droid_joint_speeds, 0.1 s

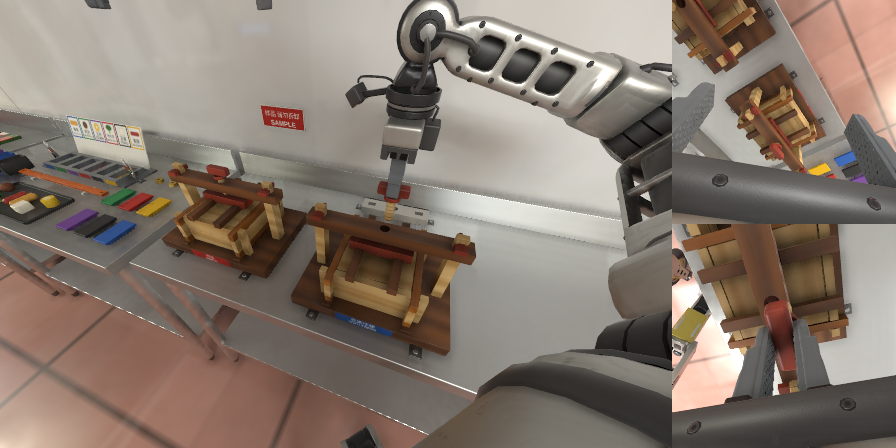R joints 103 63 -83 113 -77 105 7, 384 -273 267, 1 0 -100, 71 -71 1, 17. L joints 152 -14 -136 42 -10 108 -139, 402 -38 504, 0 0 -100, 0 100 0, 110. Torso joints 408. Base. Head -25 42. Camera 116 -35 488, 67 -32 -67, -42 -91 0

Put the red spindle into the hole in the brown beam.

[-0.01, -0.02, 0.00, 0.06, 0.00, -0.02, 0.08, 1.00, 0.02, 0.02, 0.00, 0.03, 0.00, -0.01, 0.00, 0.00, 0.000, 0.000, 0.000, 0.00, 0.00, 0.00]
